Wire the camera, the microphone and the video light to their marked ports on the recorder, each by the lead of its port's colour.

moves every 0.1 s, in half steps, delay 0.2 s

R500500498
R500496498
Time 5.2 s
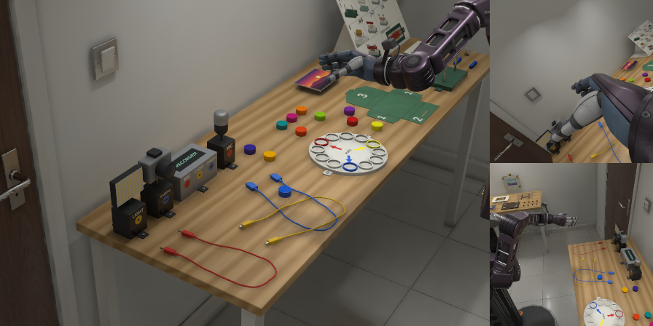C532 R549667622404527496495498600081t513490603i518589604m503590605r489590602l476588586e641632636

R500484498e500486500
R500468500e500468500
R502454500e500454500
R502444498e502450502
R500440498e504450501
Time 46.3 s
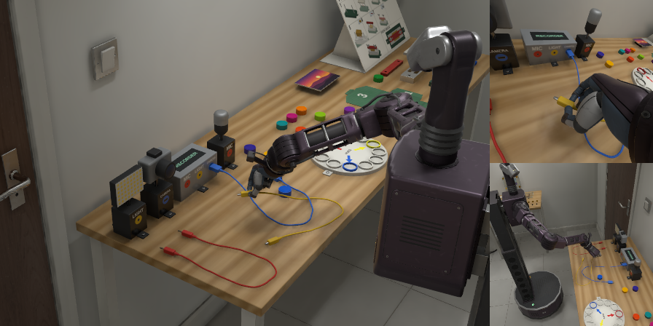C532 R509762638464592483491515598000t516528591i515549592m505529563r491536547l483532545e590693617

R501496498
R499498497500500500500
hold
hold
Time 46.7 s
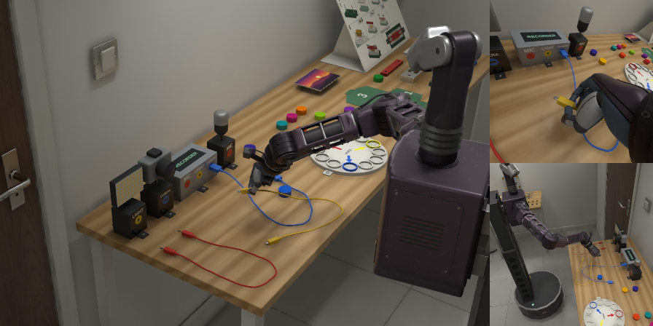C532 R509760638464592485498515599000t516528591i515549592m505529563r491536547l483532545e589693617

hold
B504499500
B516498500
B531497499
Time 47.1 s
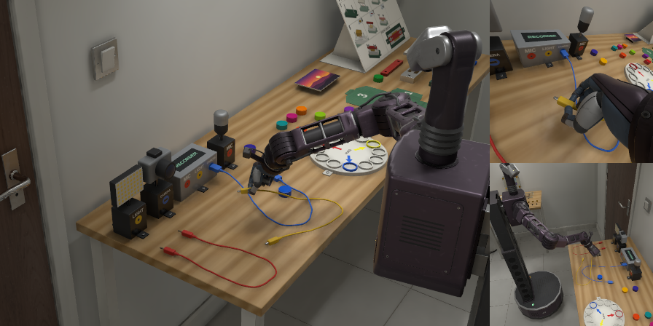C532 R509760638464592485497516599000t516528591i515549592m505529563r491536547l483532545e589693617

B544496498
B549496498
R496502501 B545496499
B533497500
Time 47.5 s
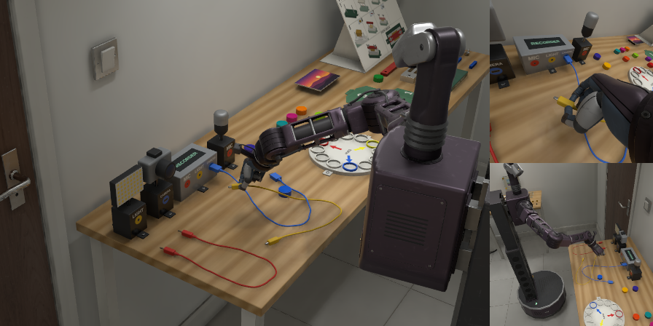C532 R500760643464592485498515599000t516528591i515549592m505529563r491536547l483532545e580693622

B517498500
hold
hold
hold
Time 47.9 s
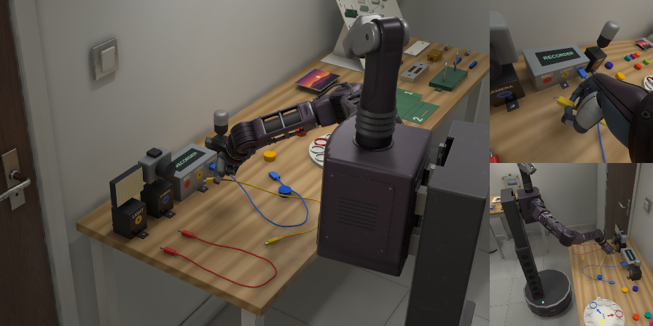C532 R486761651465592484498516599000t516528591i515549592m505529563r491536547l483532545e567692629

hold
hold
hold
hold
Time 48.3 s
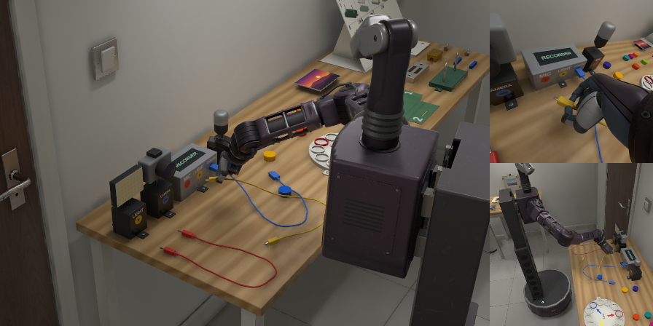C532 R488760650464592485498515599000t516528591i515549592m505529563r491536547l483532545e568693629

hold
R511490497502504501500
R524482497502510501500
R540476500505520504500
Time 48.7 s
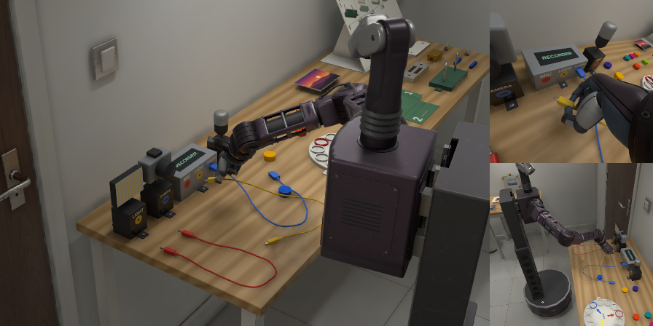C532 R488760650464592485498516599000t516528591i515549592m505529563r491536547l483532545e567693629

R547476503507528504500
R540492513507536504500
R520514523507538504500
R495540534510540503500
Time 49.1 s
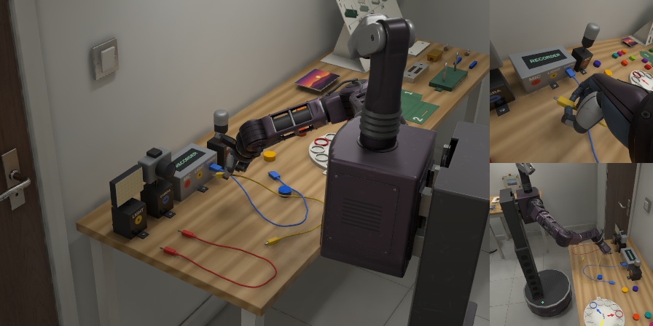C532 R494757651461592492509513599000t516528591i515549592m505529563r491536547l483532545e573690630

R479556539511540504500
R473562540511538504500
R474556534511534504500
R481542526510526503500
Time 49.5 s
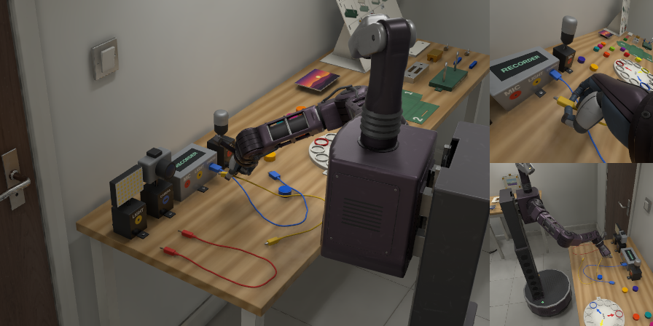C532 R495762658458591507534508594000t516528591i515549592m505529563r491536547l483532545e567695628

R488528517506518502500
R495512509504508501500
hold
hold
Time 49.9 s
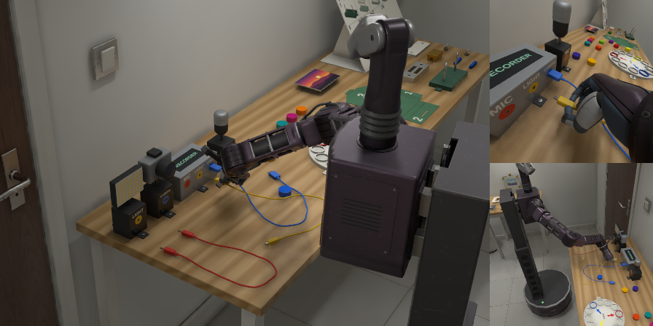C532 R491771664459589519550504587000t516528591i515549592m505529563r491536547l483532545e557703624

hold
hold
R496498501
R488498505
R477498512
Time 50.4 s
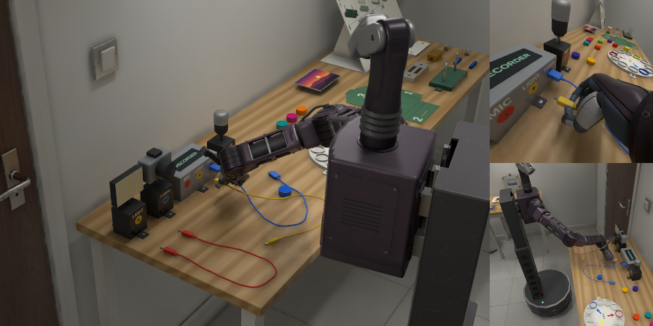C532 R491772665459589521552503586000t516528591i515549592m505529563r491536547l483532545e556704624

R470500516
R467500517
R472498516499500502500
R480496510
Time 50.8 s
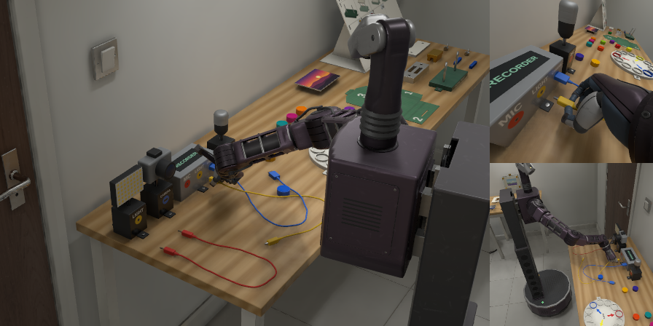C532 R487772667459589521551503586000t516528591i515549592m505529563r491536547l483532545e552704622

R489496507
R496498501
hold
hold
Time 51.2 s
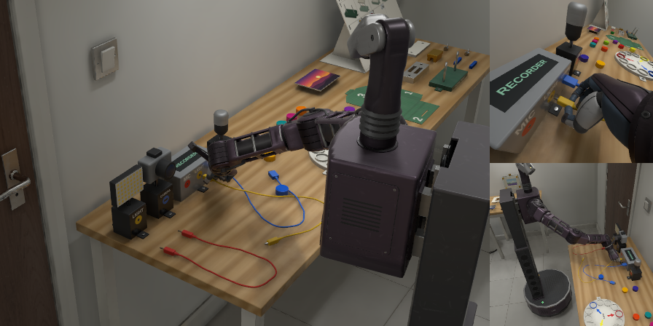C532 R483772670459589521551504586000t516528591i515549592m505529563r491536547l483532545e547705621

hold
hold
hold
R503498497
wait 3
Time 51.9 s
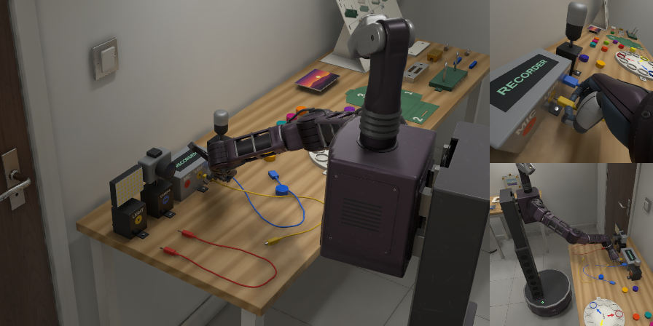C532 R482772670458589521551504586000t516528591i515549592m505529563r491536547l483532545e547705620

hold
R498498499501500498500
R496498501
R493498502
R493498502502502501500
R491498501502506501500
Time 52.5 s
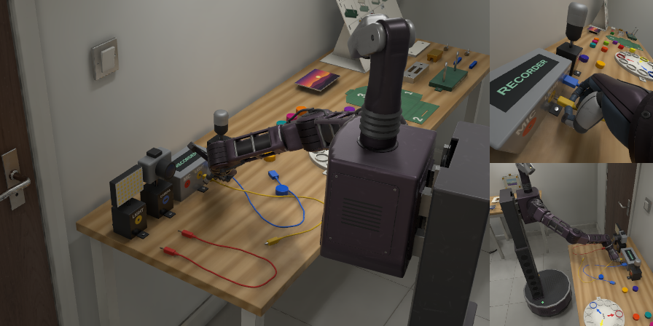C532 R482772670459589521551503586000t516528591i515549592m505529563r491536547l483532545e547705620

R491498501500508500500
R491498501500508500500
R491498501500506500500e478492495
R491498501500506500500e478490495
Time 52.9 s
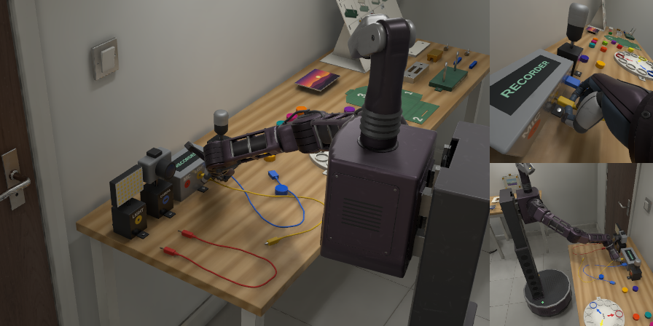C532 R481772671460589523554503584000t516528591i515549592m505529563r491536547l483532545e544706619

hold
R494498500
hold
hold
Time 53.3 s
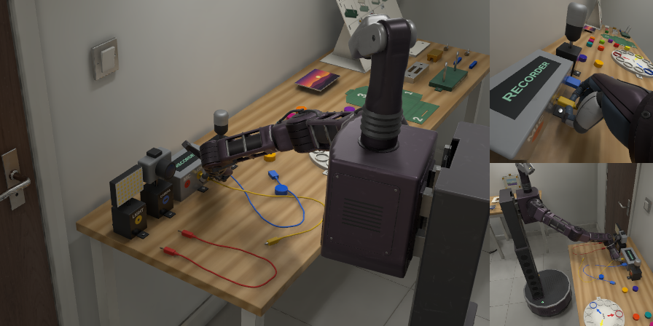C532 R480772671461589524557503582000t515529591i515549593m505529563r491536547l483532545e541704618

Rm500499508l499500501
hold
Rm500500508
Rm500502510
Rm500504511
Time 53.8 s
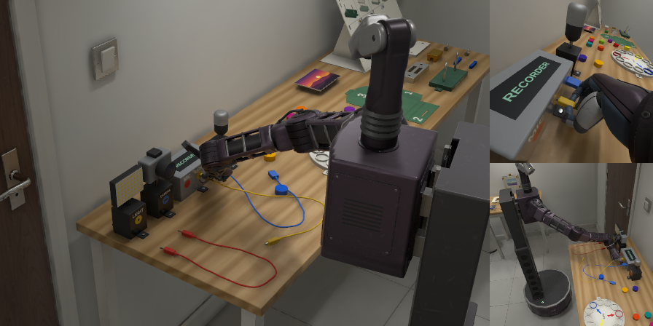C532 R480772671461589524558503582000t515529591i515550593m505528567r491536547l482532545e540704618

Rm500506513
hold
hold
hold
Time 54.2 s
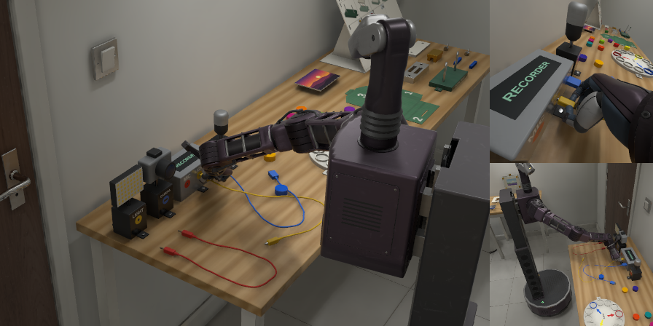C532 R480772671461589524558503582000t515530591i515550593m505527573r491536547l482532546e540705618

R494496500502502501500
R491496501
R487496502501504503500
R484496503
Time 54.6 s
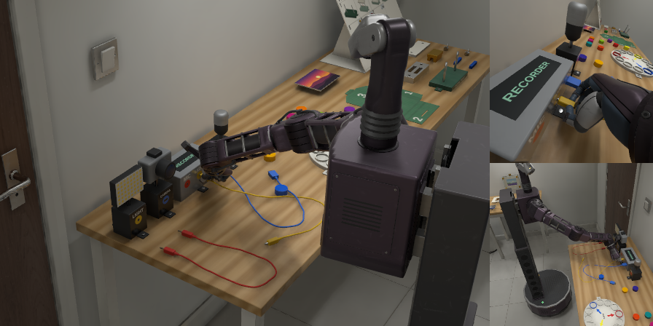C532 R480772671462589525558503581000t514530591i515550594m506527574r491536547l482532546e540705618

R484498505499502502500
R484498505500502500500
Rm499500500
R484500503
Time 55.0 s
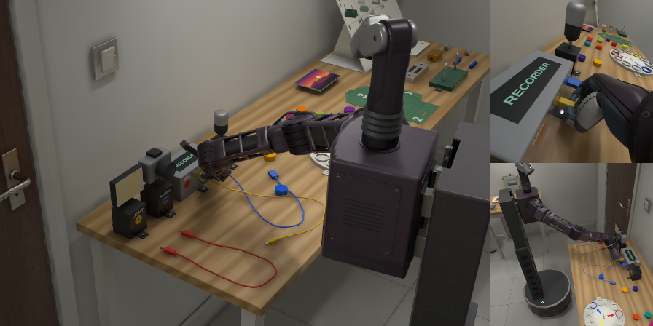C532 R480772671462589525560503580000t514530591i515551594m505528575r491536547l482532546e538705616

Rm498500500
hold
Rm499500504
Rm501502507
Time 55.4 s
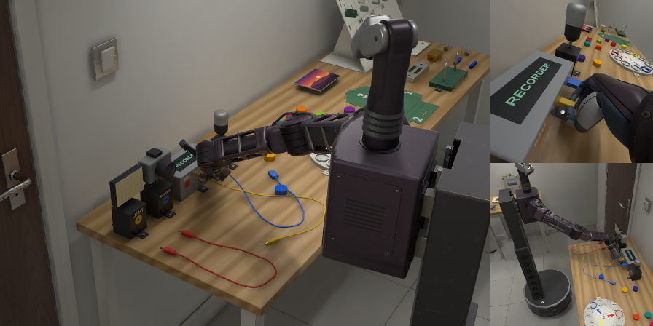C532 R479772672462589526561503579000t513530591i515551594m504527572r491536547l482532546e536705615

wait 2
R489502501500498500500t504517489i505479486m500502502
R492502499500494500500t501503498i501496498m500501501
R494502498t500498500i500502500m499500501
R496500499500492500500t500496500i500504500
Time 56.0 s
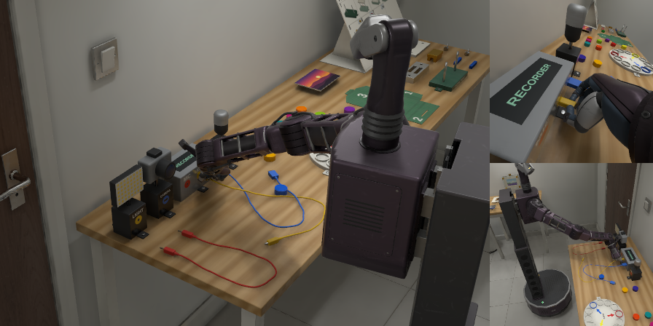C532 R479772672462589526561503579000t514530590i515551594m504525572r491536547l482532546e536705616

R497500497t500492500i499508499m500502500r500499501l500500501
R497500497500494500500t500485500i499514498m501507495l500501502
R499498497t500488500i499509498m501507494r500499505l501501503
Rt500494500m501510493r500499504
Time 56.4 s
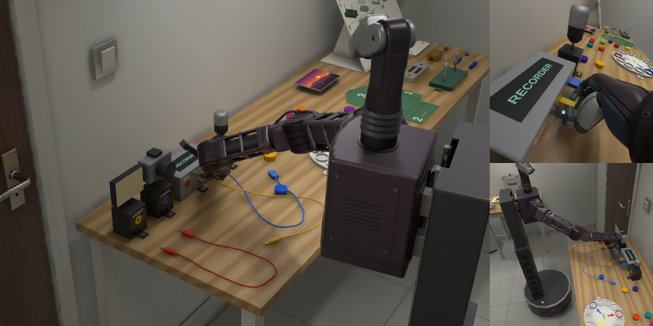C532 R479772672461589524557503582002t513526590i515555593m503526571r491536547l482532546e539704617

R504492495500502500500m501505498
R509484492i500499500m501503498r500498503l500500501
R516472488499504502500r500499503l500500501
R524460483r500500502e540468532
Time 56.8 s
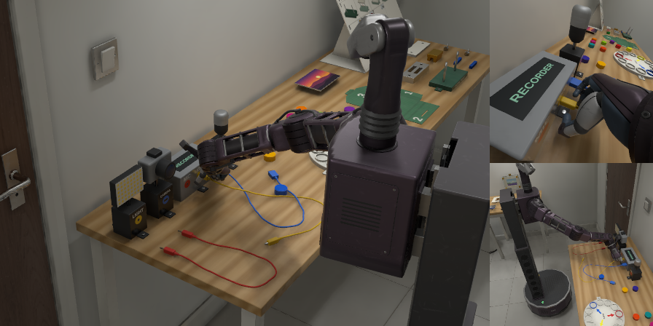C532 R479772671461589524556503582022t513515590i514564591m505536563r492534551l482533549e539704618

R535446477499498504500r500500501e556448543
R546436473498492506500r500500501e575438547
R558428470498486508500
R566430471495482509500r500501501
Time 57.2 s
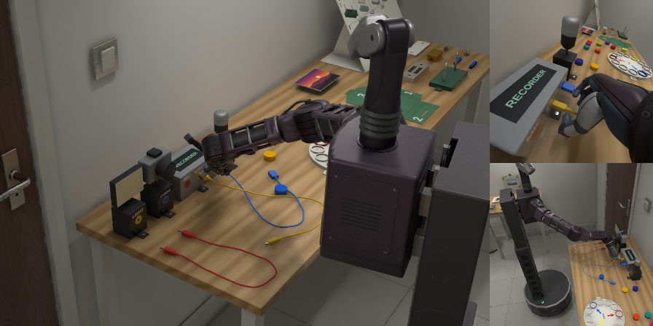C532 R482765669460588524557504582022t513515590i514563591m505537562r492533554l482533550e547699623

R570444485496488507500
R575468501496498505500
R580498519500512500500
R586518532503522497500
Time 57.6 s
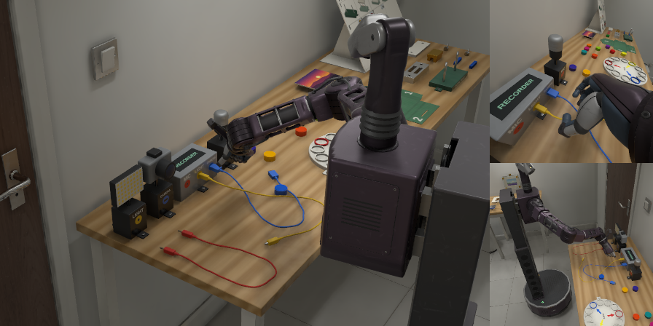C532 R494752664453586519549508587022t513515590i514563591m505537562r492534555l482533550e566688630

R593530538504528493500
R595534537506530494500
R595540532506530494500
R590546527506528496500
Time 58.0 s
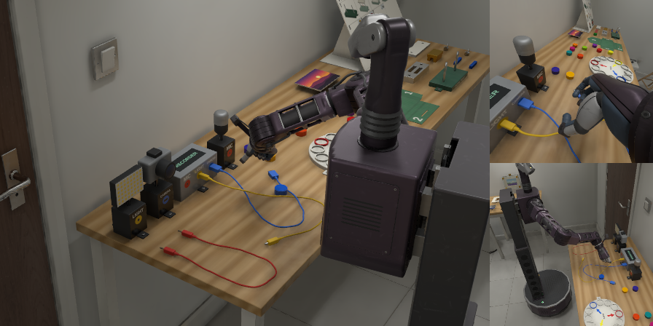C532 R509753669455586524557507582022t513515590i514563591m505537562r492534555l482533550e576686631

R579552521506526496500
R568554516505524497500
R548546509503518499500
R532532506503512499500
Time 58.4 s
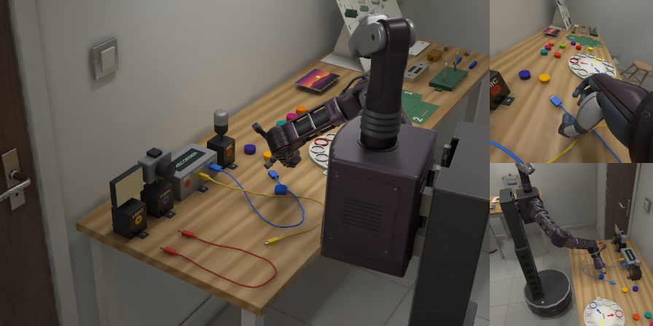C532 R529763676465587536574502568022t513515590i514563591m505537562r492534555l482533550e580687630

R515514500
hold
hold
hold
